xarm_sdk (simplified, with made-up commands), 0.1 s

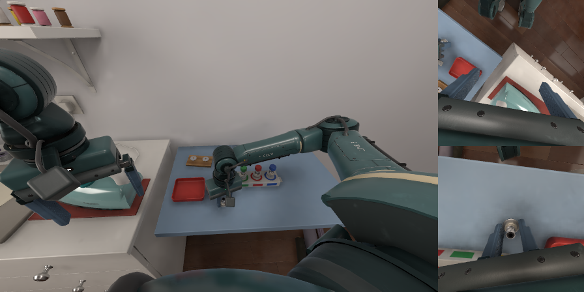R 362 -198 12, 0 0 -100, 11 99 0, 28. L 343 75 247, 0 0 -100, 0 100 0, 110. Base. Camera 105 -41 495, 70 -38 -61, -48 -88 0
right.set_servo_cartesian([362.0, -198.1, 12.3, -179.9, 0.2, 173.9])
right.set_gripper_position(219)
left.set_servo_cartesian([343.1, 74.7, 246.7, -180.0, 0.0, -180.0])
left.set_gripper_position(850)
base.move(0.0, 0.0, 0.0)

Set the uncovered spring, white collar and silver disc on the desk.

right.set_servo_cartesian([362.0, -198.1, 11.3, -179.9, 0.2, 173.9])
right.set_gripper_position(296)
left.set_servo_cartesian([343.3, 74.6, 246.7, -180.0, 0.0, -180.0])
base.move(0.0, 0.1, 0.0)
